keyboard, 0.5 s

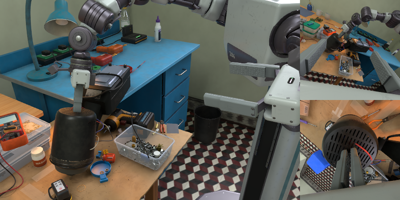R -232 427 680, -14 93 -33, -33 27 91, 6. L 141 213 444, -78 13 61, 58 -20 79, 104. Camera 639, 0 49 87, 100 1 0

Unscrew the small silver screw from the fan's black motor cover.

R> f1 w1 i9 q56 j20
